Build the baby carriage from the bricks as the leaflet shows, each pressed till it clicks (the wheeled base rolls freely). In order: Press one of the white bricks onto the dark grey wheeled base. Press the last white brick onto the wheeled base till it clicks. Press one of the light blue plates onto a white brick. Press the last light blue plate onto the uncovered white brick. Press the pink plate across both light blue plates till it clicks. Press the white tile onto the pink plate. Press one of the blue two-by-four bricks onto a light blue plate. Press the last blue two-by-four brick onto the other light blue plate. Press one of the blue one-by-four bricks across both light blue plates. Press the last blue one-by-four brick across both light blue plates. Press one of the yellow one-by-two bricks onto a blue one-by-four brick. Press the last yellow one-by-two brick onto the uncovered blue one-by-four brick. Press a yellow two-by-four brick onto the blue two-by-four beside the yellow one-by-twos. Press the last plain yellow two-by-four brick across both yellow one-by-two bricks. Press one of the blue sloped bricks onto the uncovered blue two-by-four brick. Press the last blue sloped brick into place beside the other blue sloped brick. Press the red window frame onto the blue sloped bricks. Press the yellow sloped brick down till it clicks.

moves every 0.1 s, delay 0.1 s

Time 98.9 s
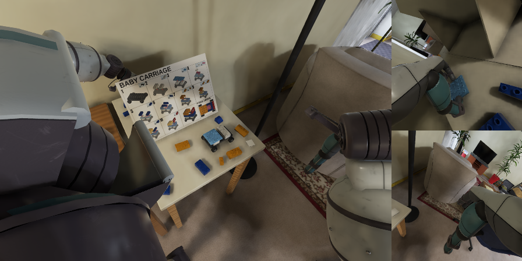C553 R597612312500600500585500552119t521486652i530630654m506630655e588629208 L433673440501597524400502495033t523479638i524405640m509446593e373554346 E558553

L499502499
hold
Lt501498497
Lt501495495
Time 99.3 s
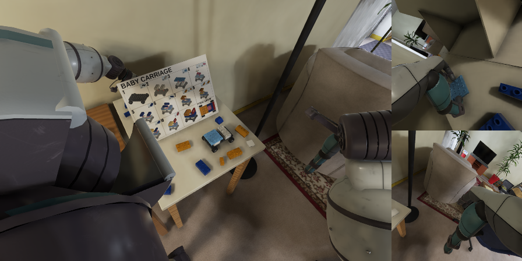C553 R597613312500600501585500552119t521486652i530630654m506630655e589630208 L433674440501597524400502495033t523479638i524405640m509446593e374555347 E558553

hold
Lt499499501i500503499
Lt499498502i501507498m500500498
Li501508499m500501496
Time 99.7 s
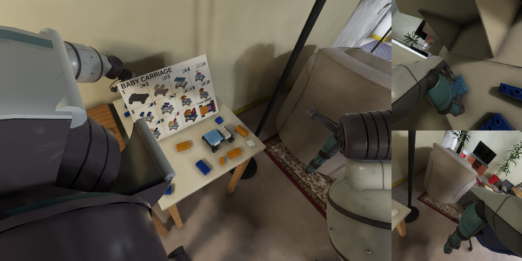C553 R597613312500600501585500552119t521486652i530630654m506630655e589630208 L433674441501597524400502495031t524476635i523403640m509446593e374555347 E558553

Lt501494500i501507499
Lt501493499m500500496
Lt501492498i501507498m500500496
Lt501491498m500500496
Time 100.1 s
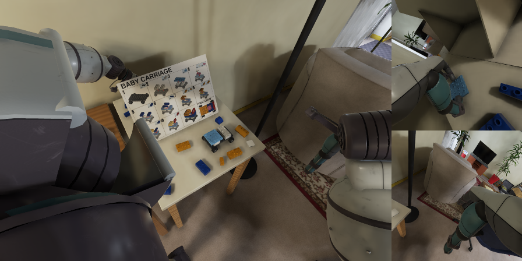C553 R597613312500600501585500552119t521486652i530630654m506630655e589630208 L433674441501597524400502495032t524478637i524405640m509447588e374555347 E558553

Lm500500496
hold
L501501501497495499500i501508498m500500496e500501499
L501500502495490499500e499503498
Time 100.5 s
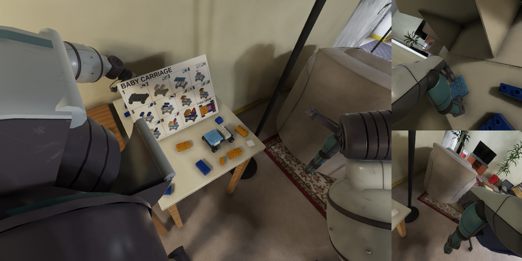C553 R597613312500600501585500552119t521486652i530630654m506630655e589630208 L433674440501597524400502495032t524478637i524405640m509447583e374555347 E558553

L500500502494487499500
L500501502494487499500m500498498
L500501501493487498500
L500501501493487498500
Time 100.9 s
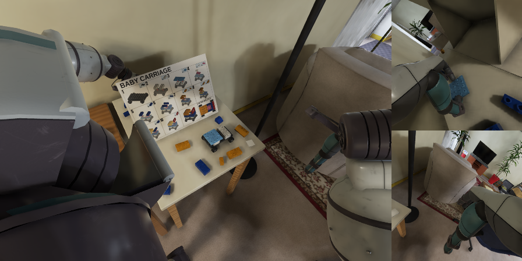C553 R597612312500600501585500552119t521486652i530630654m506630655e588629208 L433673441499599516402503478032t524478637i524405640m509446580e373553347 E558553

L499501501494487498500
L499502501494487498500t501495498i500503500
L498502501494486497500t501496498i500502500m500500503
L498502501494487497500e499501498
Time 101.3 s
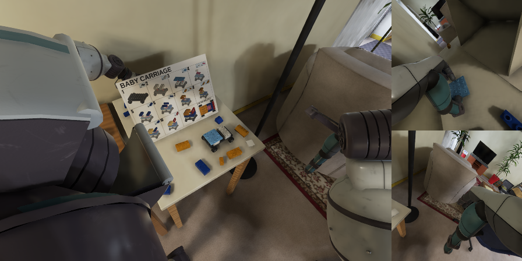C553 R597612312500600501585500552119t521486652i530630654m506630655e588629208 L433673441500600507408503460032t523478637i524406639m509445579e374551349 E558553

L499502501496492499500t501496499m500501504
hold
hold
Lm500500502
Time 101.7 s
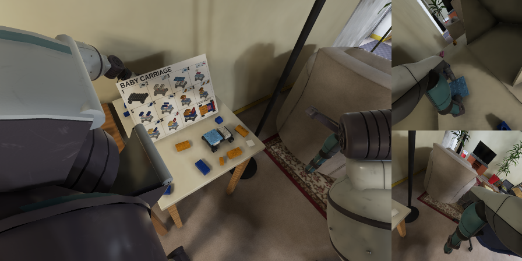C553 R597612312500600501585500552119t521486652i530630654m506630655e588629208 L433673441503600501414503449032t524477636i524405639m509446583e374551349 E558553

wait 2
Lt500498500i500502500
Lt499500500i500501500m500500499
L499501500t500500501i500499501
L499498500t500500501
